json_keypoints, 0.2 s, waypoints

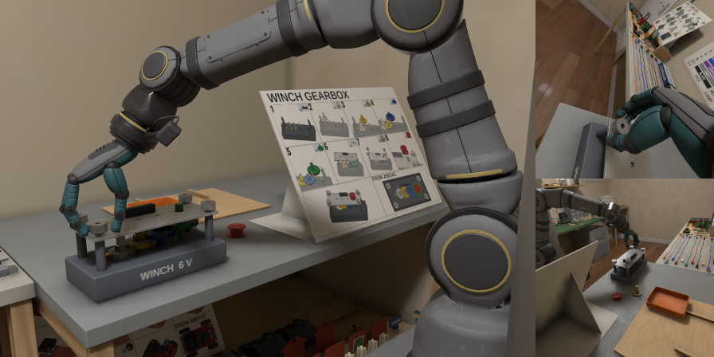R 445 267 101, 0 -2 -100, 48 88 -2, 27, tips 13 20 105, 21 59 105, 5 59 106. Base. Camera -160 508 290, 73 -65 -20, -67 -75 -1
{"arm": {"points": [444.7, 269.5, 220.7, 433.5, 246.1, 101.2, 455.7, 287.1, 100.2], "thumb": [12.8, 19.9, 104.8], "index": [20.6, 59.1, 105.2], "middle": [4.8, 59.2, 105.6]}, "base": [0.0, 0.0, 0.000]}

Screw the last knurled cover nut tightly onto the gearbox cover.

{"arm": {"points": [445.0, 268.5, 221.8, 448.0, 251.0, 101.9, 442.6, 285.6, 101.8], "thumb": [12.7, 26.9, 104.8], "index": [19.6, 54.1, 105.2], "middle": [5.8, 53.2, 105.6]}, "base": [-0.1, 0.0, 0.000]}
